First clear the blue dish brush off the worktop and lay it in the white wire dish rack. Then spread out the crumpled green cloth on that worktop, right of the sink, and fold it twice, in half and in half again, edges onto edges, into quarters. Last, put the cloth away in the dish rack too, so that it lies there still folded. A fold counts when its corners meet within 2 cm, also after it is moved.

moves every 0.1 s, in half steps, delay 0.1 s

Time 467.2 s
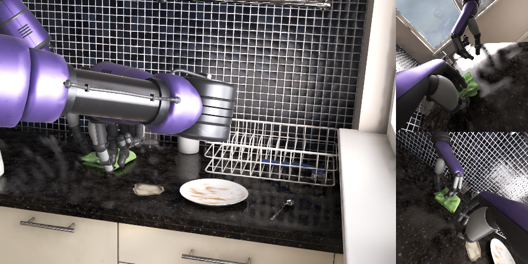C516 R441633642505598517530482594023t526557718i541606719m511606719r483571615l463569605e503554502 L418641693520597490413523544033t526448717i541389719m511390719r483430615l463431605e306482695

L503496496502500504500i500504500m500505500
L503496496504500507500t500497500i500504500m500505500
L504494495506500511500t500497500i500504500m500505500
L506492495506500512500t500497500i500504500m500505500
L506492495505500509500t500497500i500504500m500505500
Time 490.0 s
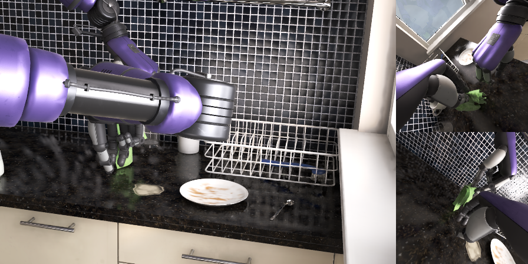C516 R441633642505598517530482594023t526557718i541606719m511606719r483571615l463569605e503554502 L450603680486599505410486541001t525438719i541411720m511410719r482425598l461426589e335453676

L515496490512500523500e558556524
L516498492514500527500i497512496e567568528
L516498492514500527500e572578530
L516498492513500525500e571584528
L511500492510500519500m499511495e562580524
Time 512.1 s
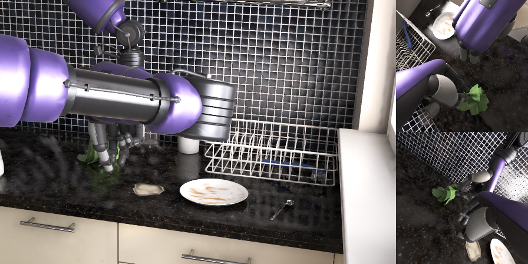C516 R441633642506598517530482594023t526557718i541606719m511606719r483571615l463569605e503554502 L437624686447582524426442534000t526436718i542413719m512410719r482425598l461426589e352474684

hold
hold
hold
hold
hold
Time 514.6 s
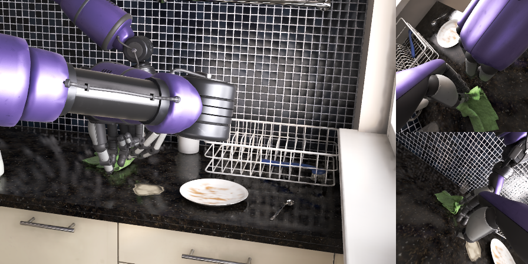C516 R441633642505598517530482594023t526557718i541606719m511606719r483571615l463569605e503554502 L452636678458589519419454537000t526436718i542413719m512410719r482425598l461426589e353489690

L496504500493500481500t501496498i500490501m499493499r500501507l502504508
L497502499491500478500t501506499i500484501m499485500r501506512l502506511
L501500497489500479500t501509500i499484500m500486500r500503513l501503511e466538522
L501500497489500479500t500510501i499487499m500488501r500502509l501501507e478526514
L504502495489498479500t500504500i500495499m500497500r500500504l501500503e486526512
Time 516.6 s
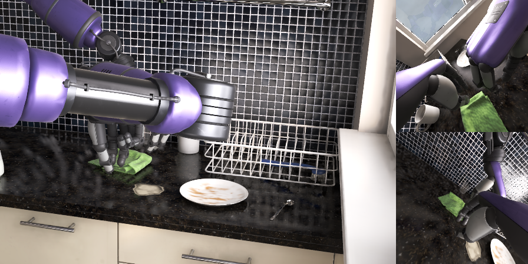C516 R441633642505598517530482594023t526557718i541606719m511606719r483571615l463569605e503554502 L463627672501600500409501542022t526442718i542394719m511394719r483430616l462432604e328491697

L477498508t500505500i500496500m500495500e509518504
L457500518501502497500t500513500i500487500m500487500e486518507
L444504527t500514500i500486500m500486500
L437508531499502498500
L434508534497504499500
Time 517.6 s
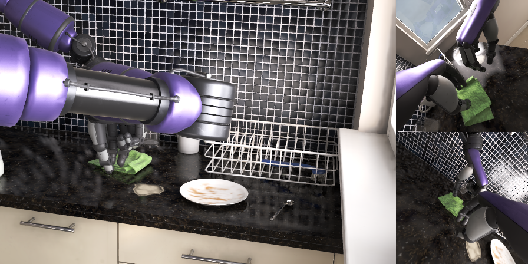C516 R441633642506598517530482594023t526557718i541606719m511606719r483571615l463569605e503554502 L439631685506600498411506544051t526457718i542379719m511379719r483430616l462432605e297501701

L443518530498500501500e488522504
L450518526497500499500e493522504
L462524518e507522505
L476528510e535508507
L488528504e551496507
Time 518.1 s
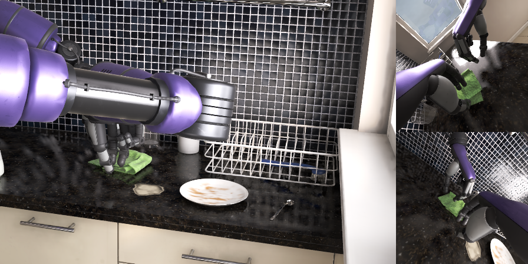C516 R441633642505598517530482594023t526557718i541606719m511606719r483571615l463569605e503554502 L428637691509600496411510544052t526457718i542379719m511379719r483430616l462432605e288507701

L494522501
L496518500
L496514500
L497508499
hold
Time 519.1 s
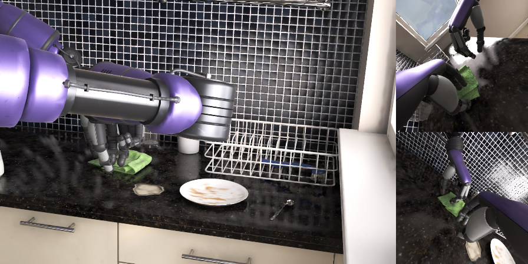C516 R441633642505598517530482594023t526557718i541606719m511606719r483571615l463569605e503554502 L427642691507600496411508544047t526455718i542382719m511382719r483430616l462432605e292506701

L501504497t500495500i500505500m500505500
L500504496i500505500m500505500
L502504495t500496500i500505500m500505500
L502504495t500495500i500505500m500505500
L500504496t500495500i500505500m500505500
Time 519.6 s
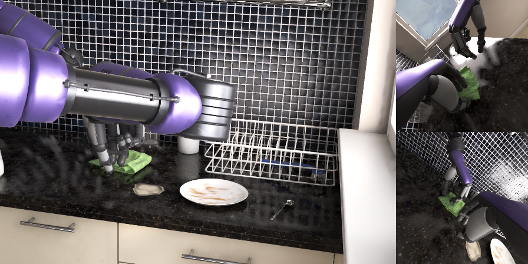C516 R441633642505598517530482594023t526557718i541606719m511606719r483571615l463569605e503554502 L429642690507600496411508544035t527451718i542389719m511389719r483430616l462432605e293505702

L500504496t500495500i500505500m500504500
L500502496t500495500i500505500m500505500
L500502496t500495500i500505500m500505500
L500502496t500495500i500505500m500504500
L500502496t499495500i500505500m500505500
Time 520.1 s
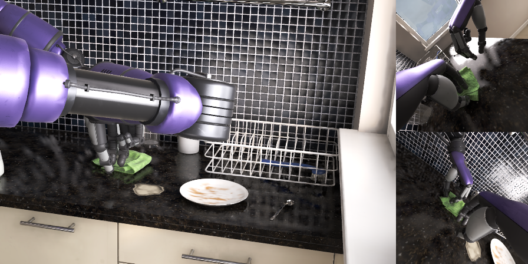C516 R441633642505598517530482594023t526557718i541606719m511606719r483571615l463569605e503554502 L431642690508600496411508544020t527443718i542397719m511397719r483430616l462432605e295505702

L498502496t499495500i500505500m500504500
Lt500494500i500505500m500504501
Lt500494500i500506500m500504500
Lt500494500i500506500m500505500
L495504498t500494500i500506500m500506500
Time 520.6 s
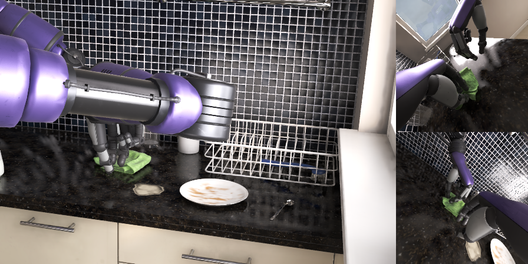C516 R441633642505598517530482594023t526557718i541606719m511606719r483571615l463569605e503554502 L431642689508600496411509544006t526436718i542404720m511402719r483430616l462432605e295505702

Lt500493500i500507500
Lt500492499i500507499m500506499
Lt500490497i499505498r500500499l501500499
L491500500t501481494i497509496m499510496r500499495l501499496
L491490500502500504500t502473491i496513495m499513494r500500495l501499495
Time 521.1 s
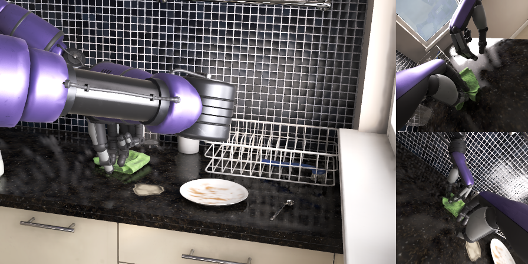C516 R441633642505598517530482594023t526557718i541606719m511606719r483571615l463569605e503554502 L431642689508600496411509544000t526433719i542408720m511406720r483429614l463431603e295505702

L489480501t502472490m499513494r500500495l501499496
L490470503503500505500i497514495r500500495l501499496
L485470506503500505500r500499495l501499496
L478472509504500507500r500499495l501499496
L470478511505500509500r499499495l500499496
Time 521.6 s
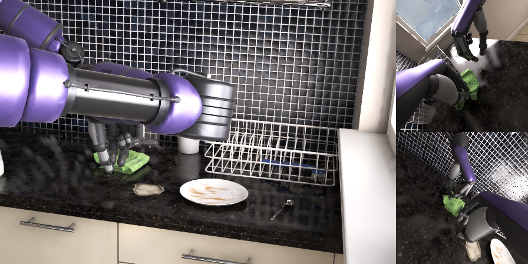C516 R441633642505598517530482594023t526557718i541606719m511606719r483571615l463569605e503554502 L428636691505600498410505544000t526432719i543409720m512407720r483429606l463430596e293499700

L471480513505502509500r499499495l500499496
L475484509502502508500r499499495l500499496
L485490506r500499496l500499496
Lr500498497l500499497
Lr500498498l500499498
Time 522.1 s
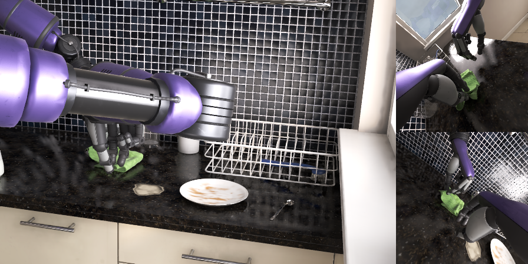C516 R441633642505598517530482594023t526557718i541606719m511606719r483571615l463569605e503554502 L423633693501600500410501545000t526432719i543409720m512407720r483428599l462428590e291495699

L497498499r499497499
Lr499497499
L491496500
L473494509e503516505
L466486513e490514503
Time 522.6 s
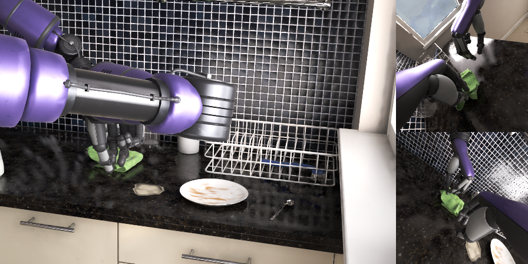C516 R442633642505598517530482594023t526557718i541606719m511606719r483571615l463569605e503554502 L421633694500600500411500545000t526432719i543409720m512407720r482425598l461427589e290495699

L483470507e510500502
L509456495e537482501
L530450484e562470502
L540452477e575464501
L543462475e582468502
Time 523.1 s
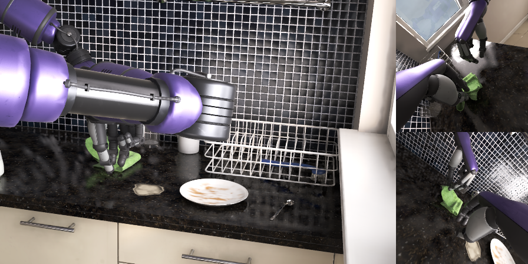C516 R442633642505598517530482594023t526557718i541606719m511606719r483571615l463569605e503554502 L425623692500600500410501545000t526432719i543409720m512408720r482425598l461427589e290490697

L550468474e582478502
L550476471e582486502
L552480470e582492502
L554482469e578496502
L554486469e580500501
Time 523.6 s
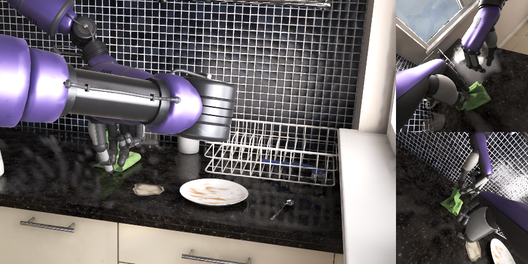C516 R441633642505598517530482594023t526557718i541606719m511606719r483571615l463569605e503554502 L439617685498600500411499545000t526432719i543409720m512408720r482425598l461427589e306482696

L554494469e580508501
L555502471e581516503
L554510469e581520503
L554512469e581528503
L552518470
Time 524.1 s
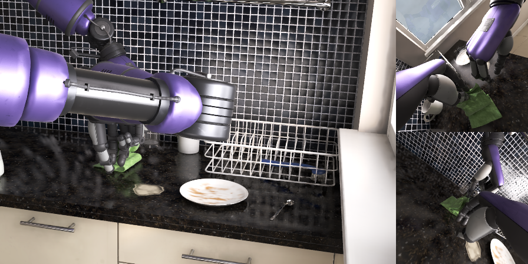C516 R441633642506598517530482594023t526557718i541606719m511606719r483571615l463569605e503554502 L455619677498600500411498545000t526432719i543409720m512408720r482425598l461427589e324480694

L550522471
L547530473
L544534477
L542540476
L538544478
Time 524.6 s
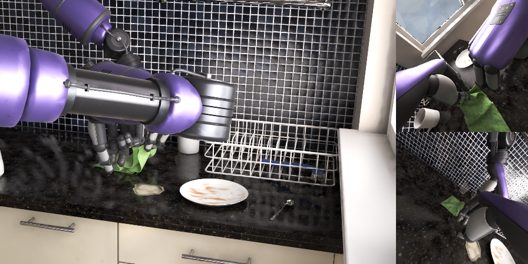C516 R441633642506598517530482594023t526557718i541606719m511606719r483571615l463569605e503554502 L468628671498600500411498545000t526432719i543409720m512408720r482425598l461427589e341483692

L535548480
L530546484
L521538489e539560506
L511528492e529554508
L503514496e517542507
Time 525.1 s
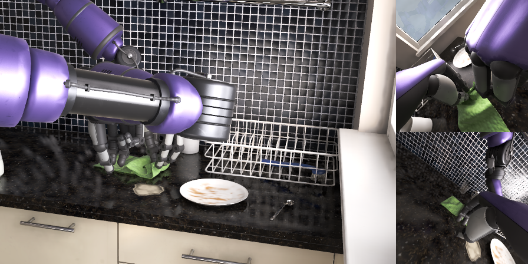C516 R441633642505598517530482594023t526557718i541606719m511606719r483571615l463569605e503554502 L476639667498600500411499545000t526432719i543409720m512408720r482425598l461427589e351491691

Le510532506
hold
hold
hold
L499498498
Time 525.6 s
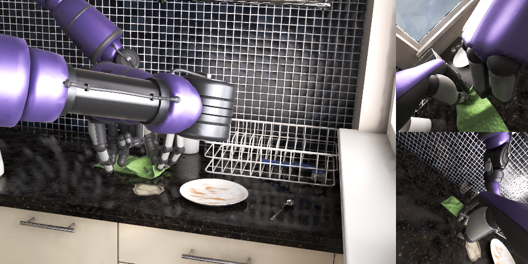C516 R441633642505598517530482594023t526557718i541606719m511606719r483571615l463569605e503554502 L476640667500600500411500545000t526432719i543409720m512408720r482425598l461427589e350492692

L499498498t502474491i496512496m499511495
Lt501485494i497504497m499503496r500501503l501502503
L501500497t500501498i499491500m499493499r500504511l501502505
Lt500509499i498493498m499487500r501507512l501502510
L503500496t501512500i500486500m500487501r500503513l501502507
L504500495t500512501i500488500m500491501
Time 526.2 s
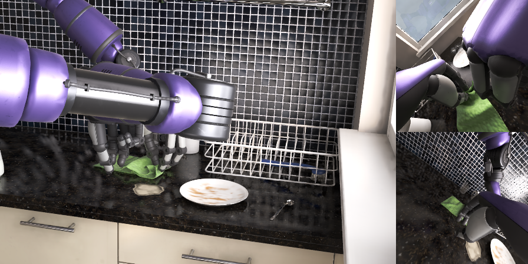C516 R441633642505598517530482594023t526557718i541606719m511606719r483571615l463569605e503554502 L476640667500600500411500545010t526437717i541403719m511398719r483430609l462430597e351492692

L508500494t500504500i501492501m500497500r500500503l500500503
L511498492i500499500m500501500r500500502l500500503
L515498490t500498500
L519498488l501501504
L522496486t500496499m500501499r500499499l501501502
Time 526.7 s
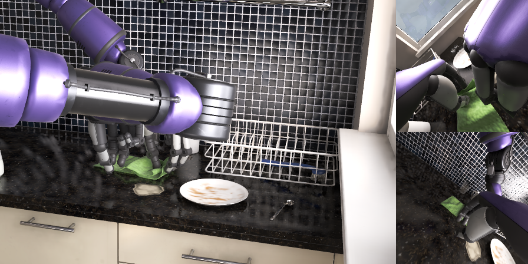C516 R441633642505598517530482594023t526557718i541606719m511606719r483571615l463569605e503554502 L480641665500600500411500545023t526443718i541393719m511394719r483430616l462430602e355493690

L524496485501500497500t501493498i500503499m500502499r500500495l501500497
L524494485499500494500t501494499e535528493
L521492484498500492500r500500495l501499496e529524494
L519486488497498490500t500499500r500500495l501499496e520526499
L515480490494498489500r500499495l501499496e507528505
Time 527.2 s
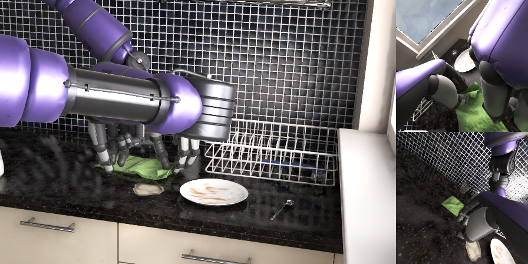C516 R441633642505598517530482594023t526557718i541606719m511606719r483571615l463569605e503554502 L487640661503600498411504545014t527436716i541396718m511396718r483430610l463430599e360492688

L512476494494500488500t499506501i500498501m500498501r500500499l501500500e503534510
Lr499500508l500501503e506534508
Lr499498507
L498500496r499499506l500501503
Ll500500503
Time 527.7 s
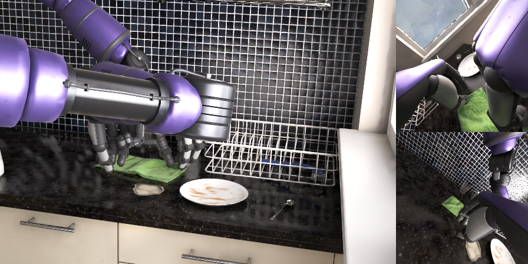C516 R441633642505598517530482594023t526557718i541606719m511606719r483571615l463569605e503554502 L490637660509599495411510544021t526442717i541394719m511394719r482429614l462431600e357493690

Lr500501502l500500503
Rt500499500i500502500m500501500 Lt500502500i500498500m500498500l501500503
R500498496t500490500i500510500m500510500 L492486502t500510500i500489500m500490500
R502498495t500489500i500511500m500511500 L484468508501500502500t500511500i500489500m500489500l501501502
R505496493i500508500 L475454517m500492500
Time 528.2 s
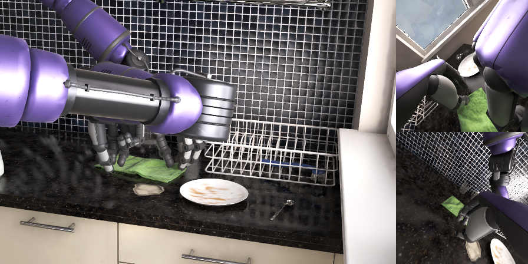C516 R442633642506598517530482594033t526552718i541612719m511612719r483571615l463569605e503554501 L489635661509599495411510544033t526448717i541388719m511388719r482430616l463431604e355491690

R510494488 L468452526501500502500
R522492486 L457466534502494504500
R536494486 L446480539502484508500
R546492485 L438488546503478510500
R553490481 L433490549503478510500
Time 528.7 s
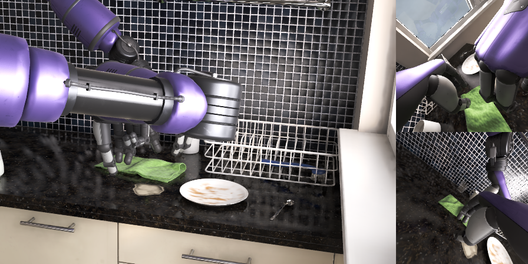C516 R448632639506598517530482594044t526547718i541617719m511617719r483571615l463569605e508552496 L478626669508600497407508537044t526453717i541383719m511383719r482430616l463432605e345479689

R554490483 L428492551503480510500
R555492485 L427494554503480510500
R554492487 L432494551503478510500
R552490495498500501500 L436494549503474510500
R543492509497498499500 L445496542503472510500
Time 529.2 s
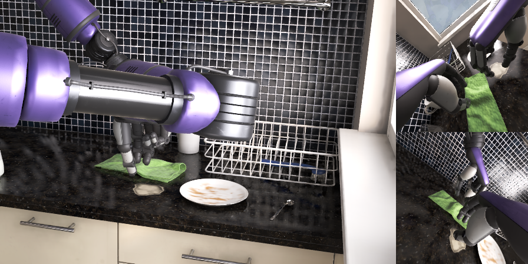C516 R463630635505598517530483594044t526547718i541617719m511617719r483571615l463569605e514548486 L460625682504600499401504516044t526453717i541383719m511383719r482430616l463432605e334468686

R531494520496496500500 L459500533502468508500
R520496521496498500500 L472502524502472508500
R514494518498500501500 L482502516503480505500
R507494514500500500500 L488500511503486505500
R506496515 L489498508502486504500
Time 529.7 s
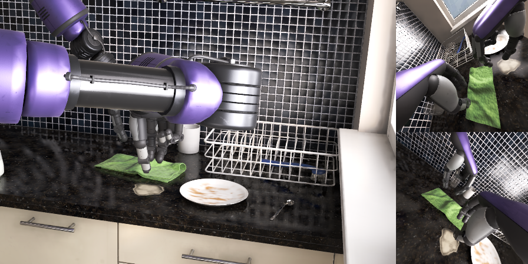C516 R471629640503599512528487595044t526547718i541617719m511618719r483571615l463569605e513544489 L452625689502600499400502491044t526453717i541383719m511383719r482430616l463432605e335460681

R509498518499498498500 L486500512502484504500e542500489
R515498524497496499500 L479502516502476504500e531504495
R519494533496496502500 L474504523502468504500e530504493
R520494535496496502500 L469504523501464502500
R521492536498498501500 L473504518501464502500
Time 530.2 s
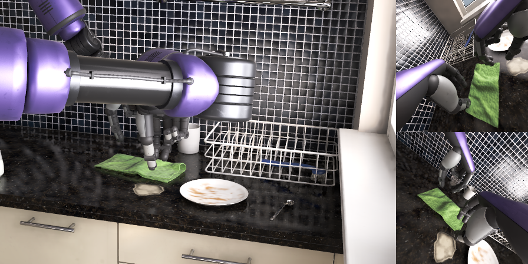C516 R475629647502600508524492597044t526547718i541617719m511618719r483571615l463569605e510541495 L447626694501600499405500468044t526453717i541383719m511383719r482430616l463432605e334458680

R519494535498498501500 L479502516501466502500e545504490
R518496538497498499500 L484504513501470502500e544510497
R519498553499496498500 L488506506501474502500e542518503
R517498568500496500500 L492510502502476504500e540528508
R516500573500496500500 L498510496502478504500e538534512
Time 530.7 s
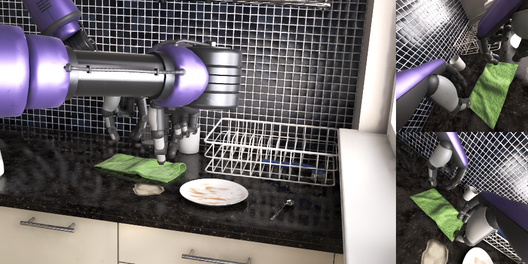C516 R481628659500600502520498598044t526546718i541617719m511618719r483571615l463569605e502539507 L443627697501600500419501442044t526453717i541383719m511383719r482430616l463432605e333461682

R514500570501498497500 L503510492501482502500e538534512
R509498556503498496500 L503506492500486500500e537532510
R504500538 L499504494500490500500e535524507
R502500517 Le530516502
R499498503
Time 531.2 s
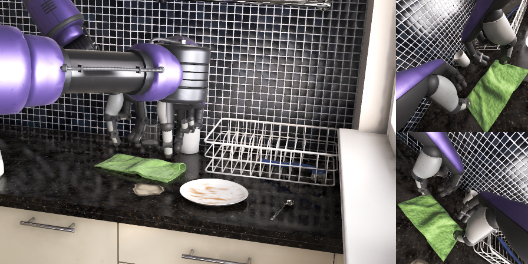C516 R484629674499600497516503599045t526547718i541617719m511618719r483571615l463569605e490541520 L444629696500600501429501430044t526453717i541383719m511383719r482430616l463432605e333466685

hold
hold
R501512502497500499500t500498500i500503500m500502500 L498512501496500502500t500502500i500497500m500497500e527526508
R505526506494500501500 L500526504496500505500e525546521
R508534507494500501500i500502500 L501534506496500505500i500498500m500498500e524556524
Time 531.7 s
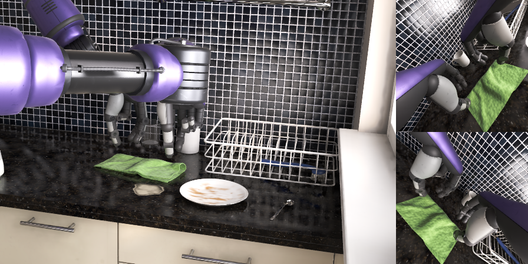C516 R485631675500600499517501599046t526546718i541618719m511618719r483571615l463569605e488542521 L444631695499600499428499430046t526454717i541382719m511381719r482430616l463432605e333470687

R510530506496500500500 L501532506495500503500e519556524
R504524500497500499500 L497526499496500502500e520554521
R502518499 L498518501e516546518
R497518499 L497518499e517544516
R499516498 L498518501e516544514
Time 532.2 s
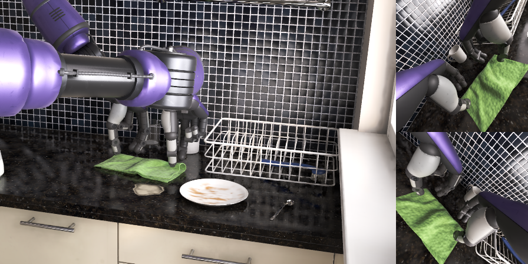C516 R487639676499600494516506598048t526545718i541620719m511619719r483571615l463569605e483546525 L444639697495600496428494430048t526455717i541380719m511380719r482430616l463432605e332480693

R499516498500500500500 L497518499e521534509
R498514496 L497516499e528528506
R496506497 L497508499
R495500496t501499500 Lt501501500
hold
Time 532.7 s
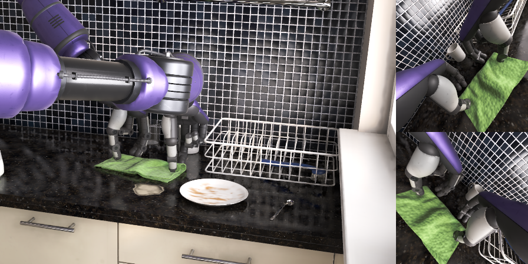C516 R487643676499600494516506598048t526545718i541619719m511619719r483571615l463569605e482548526 L445642697496600496428495430049t526455717i541380719m511380719r482430616l463432605e331484695

L497502499
Rt501504500i500496500m500495500 Lt501497501i500504500m500504500
R497500495i500495500 L494502497i500504500m500505500
R495500491t500504500i500495500m500494500 L493502495t500496500i500505500m500505500
R497500490t500504500i500495500m500494500 L493502495t500494500i500505500m500505500
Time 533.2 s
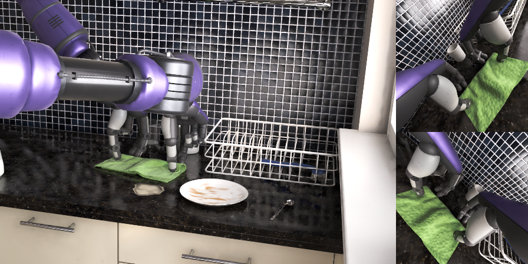C516 R487643676499600494516506598042t526547718i541616719m511615719r483571615l463569605e483548525 L444642697496600496428495430042t526453718i541384719m511384719r482430616l463432605e330484695

R497500490t500504500i500495500m500494500 L493502495t500495500i500504500m500505500
R497500490i500495500m500494500 L492502493i500505500m500505500
R497500490t500503500i500495500m500494500 L492502493t501495500i500505500m500505500
R497500490502500499500t500503500i500495500m500494500 L492502493t500495500i500505500m500505500
R494500489t500503501i500495500m500494500 L492502493t500495500i500505500m500505500
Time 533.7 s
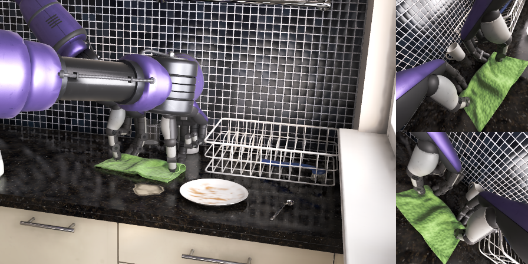C516 R487643674499600495517505598027t527554717i541609720m511606720r483571615l463569605e485548523 L443642695496600496429495430029t526447718i541391719m511392719r482430616l463432605e329484695

R494500489t500503501i500494500m500494500 L492502493502500499500t500495500i500505500m500505500
R497500490t500503501i500494500m500494500 L492502493t500495500i500505500m500505500
R497500490t500504500i500494500m500494500 L490504494t501495500i500505500m500505500
R497502490503500501500t500504500i500494500m500494500 L491504496502500499500t501495500i500505500m500505500
Rt499504500i500494500m500494500 Lt500495500i500506500m500505500
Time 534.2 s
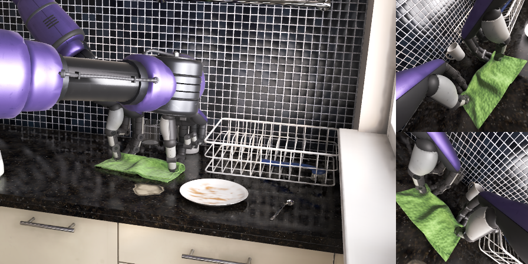C516 R487642672500600496517505598011t527561718i542600720m511597720r483571615l463569605e488547520 L442642694497600497429496430014t526439718i541398720m511400719r482430616l463432605e328485695

Rt500504500i500493499m500494499 Lt500495500i500506500m500505500
Rt499505500i500493499m500494499 Lt500494500i500506500m500505500
Rt500506500i500494500 Lt500497500i500507500m500506500
Rt500501500i500495500m500496500 Lt500499499i500507499m500506499
Rt500504499i499498500m500497499 Li499508499m500507499
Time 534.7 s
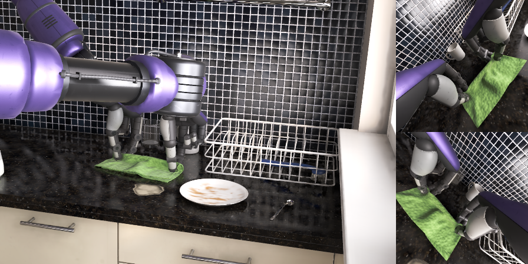C516 R487642672499600496517504599002t526564719i542592720m512591720r483571615l463569605e488547520 L442642694497600497429496430004t526436719i542406721m511406721r482430616l463432605e328485695

Rt501512497i498495498m499493497r500500498l500500498 Lt500493498i499504498m500503498r500500499l501500499
Rt501521494i497491497m499490495r500500495l501500495 Lt501484496i498506497m499506496r500499496l501499497
Rt502528491i497488495m498487493r500500495l501501495 Lt502475493i497509496m499509494r500500495l501499495
Rr500500495l502501496 Lt502474492i497512496m499512494r500500495
Rr500501495l501501496 Lr500500495l501499496
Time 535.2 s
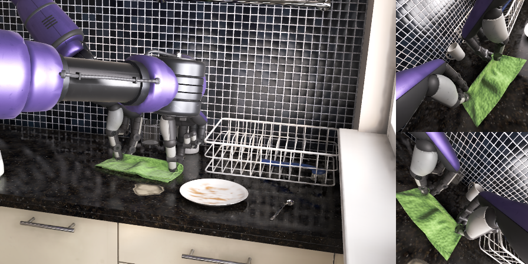C516 R486642672499600496517504599000t526565718i541590720m511590720r483570610l463569600e488547520 L442642694497600497429496430000t527433718i542408720m511408719r483430612l463431601e328485695

Rr500501495l501501496 Li497512495r500499495l501499496
Rr499501495l500501496 Lt502475492r500499495l501499496
Rr499501495l500501496 Lr500499495l500499496
Rr499501495l500501496 Lr500499495l500499496
R498498496r500501495l500501496 L495498498r500499495l500499496
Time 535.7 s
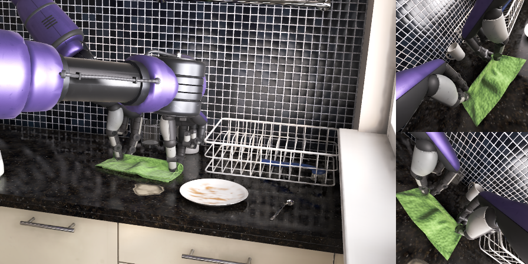C516 R486642672499600496517504599000t526565718i542590720m511590720r483571603l462571594e488547520 L442642694497600497429496430000t527432718i542408720m511408720r483429605l463429594e328485695

R495482494504500498500r500502497l500501496 L489484497503500496500r499499495l500499496
R491466491508500498500r500502498l500501497 L486468494506500495500i496513495r499498497l500499497
R487452489508500498500r499503498 L482456491506500495500r499498498l500499498
R486446487505500497500 L481450490505500497500r500497498l500499499
R483444484r499502499 L477448487
